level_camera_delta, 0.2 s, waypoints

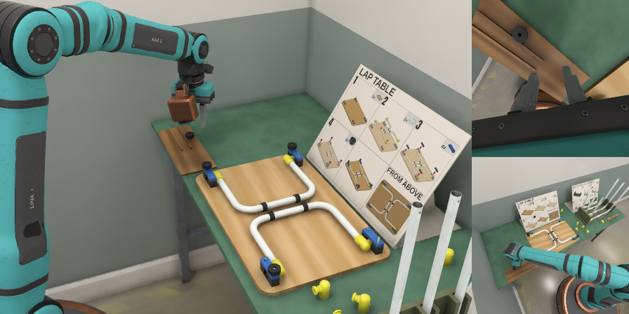R -125 749 1363, 1 100 -1, 97 -2 -26, 36. Camera 1546, -1 54 84, 100 1 0

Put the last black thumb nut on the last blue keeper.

R479525563501495501500
